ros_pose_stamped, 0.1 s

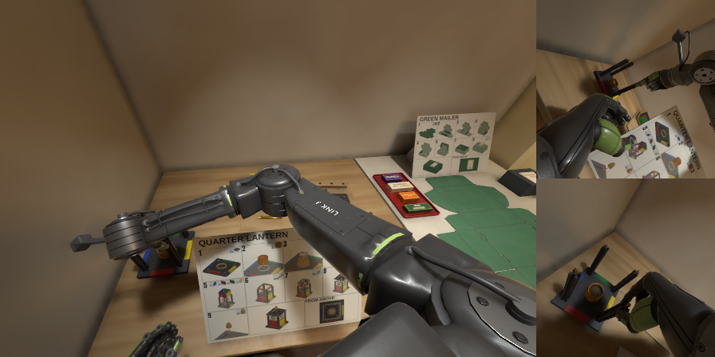R 503 81 164, 4 0 -100, 95 -30 4, 2, tips 16 33 124, 16 56 125, 7 45 63, -10 43 56, -22 42 51. L 273 101 151, 42 -90 8, -88 -39 26, 26, tips 15 -27 124, 21 -67 125, 4 -67 126, -12 -68 122, -27 -70 109. Base. Camera 96 -36 679, 67 -34 -66, -45 -89 0
right_pose: {position: {x: 0.5033, y: 0.0813, z: 0.1644}, orientation: {x: 0.805, y: 0.593, z: 0.015, w: 0.012}}
right_gripper: {position: 0.0024}
right_thumb: {thumb_x: 0.0162, thumb_y: 0.0332, thumb_z: 0.1236}
right_index: {index_x: 0.0161, index_y: 0.0563, index_z: 0.1255}
right_middle: {middle_x: 0.0067, middle_y: 0.0449, middle_z: 0.0629}
right_ring: {ring_x: -0.0101, ring_y: 0.0431, ring_z: 0.0558}
right_little: {little_x: -0.0219, little_y: 0.0420, little_z: 0.0509}
left_pose: {position: {x: 0.2726, y: 0.1008, z: 0.1510}, orientation: {x: 0.614, y: -0.285, z: 0.563, w: 0.474}}
left_gripper: {position: 0.0256}
left_thumb: {thumb_x: 0.0150, thumb_y: -0.0266, thumb_z: 0.1244}
left_index: {index_x: 0.0209, index_y: -0.0673, index_z: 0.1250}
left_middle: {middle_x: 0.0041, middle_y: -0.0670, middle_z: 0.1257}
left_ring: {ring_x: -0.0124, ring_y: -0.0681, ring_z: 0.1217}
left_little: {little_x: -0.0274, little_y: -0.0698, little_z: 0.1090}
base: {forward: 0.0000, left: 0.0000, turn_left: 0.000}

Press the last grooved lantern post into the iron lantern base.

right_pose: {position: {x: 0.5031, y: 0.0804, z: 0.1613}, orientation: {x: 0.805, y: 0.593, z: 0.015, w: 0.012}}
right_gripper: {position: 0.0000}
right_thumb: {thumb_x: 0.0199, thumb_y: 0.0651, thumb_z: 0.1087}
right_index: {index_x: 0.0229, index_y: 0.0246, index_z: 0.1081}
right_middle: {middle_x: 0.0067, middle_y: 0.0450, middle_z: 0.0629}
right_ring: {ring_x: -0.0104, ring_y: 0.0426, ring_z: 0.0560}
right_little: {little_x: -0.0215, little_y: 0.0419, little_z: 0.0508}
left_pose: {position: {x: 0.2725, y: 0.1005, z: 0.1511}, orientation: {x: 0.614, y: -0.286, z: 0.563, w: 0.474}}
left_gripper: {position: 0.0255}
left_thumb: {thumb_x: 0.0152, thumb_y: -0.0265, thumb_z: 0.1244}
left_index: {index_x: 0.0209, index_y: -0.0672, index_z: 0.1255}
left_ring: {ring_x: -0.0125, ring_y: -0.0674, ring_z: 0.1217}
left_little: {little_x: -0.0274, little_y: -0.0697, little_z: 0.1089}
base: {forward: 0.0000, left: -0.0001, turn_left: 0.000}
